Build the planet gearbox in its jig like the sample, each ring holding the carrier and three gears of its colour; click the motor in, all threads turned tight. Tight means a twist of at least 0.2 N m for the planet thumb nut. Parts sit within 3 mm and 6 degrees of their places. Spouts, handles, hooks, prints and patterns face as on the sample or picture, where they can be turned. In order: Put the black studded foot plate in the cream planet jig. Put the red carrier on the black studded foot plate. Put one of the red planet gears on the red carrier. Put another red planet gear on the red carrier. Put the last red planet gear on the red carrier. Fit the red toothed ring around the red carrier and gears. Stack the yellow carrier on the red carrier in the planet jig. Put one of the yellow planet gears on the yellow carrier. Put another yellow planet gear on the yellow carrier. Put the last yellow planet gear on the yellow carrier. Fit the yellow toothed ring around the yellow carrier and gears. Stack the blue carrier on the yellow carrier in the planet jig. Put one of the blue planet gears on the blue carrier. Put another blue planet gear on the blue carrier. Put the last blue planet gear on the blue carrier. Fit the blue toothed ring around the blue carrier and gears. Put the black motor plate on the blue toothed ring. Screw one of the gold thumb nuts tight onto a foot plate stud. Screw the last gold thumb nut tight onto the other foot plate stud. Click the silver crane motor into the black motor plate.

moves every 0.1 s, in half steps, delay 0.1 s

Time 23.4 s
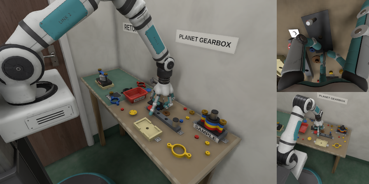C530 R531620425500600499593500464025t500480632i613463629m512517632r488517632l389464631e474479393

Rt500505500m497496500r503496500
Rt500505500m497496500r503496500
Rt500505500r503496500
Rt500505500m497496500r503496500
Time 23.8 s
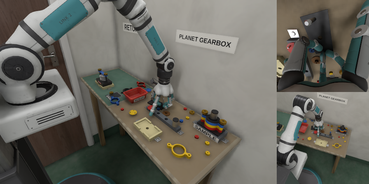C530 R531620426500600500593500464013t500486632i613463629m509512632r492512633l389464631e474479393

Rt500505500m497496500r503496500
Rt500505500m497496500r503495500
Rt500505500m497496500r503495500
Rt500503497i499500501m497497497r503497497l499499499
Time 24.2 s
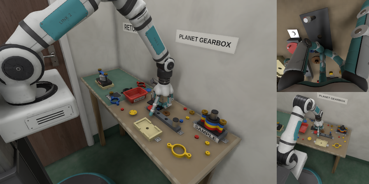C530 R531620425500600500593500464003t500492633i613463629m507508633r494508634l388464631e474479393

Rt500510490i497501503m494492491r506492490l501500501
R499494497t500516483i494502505m490487485r510487484l504501504
R499484497t500517483i492503507m490487485r511486484l507502506
R497466495l507502506
R497450491i494502505l506502505
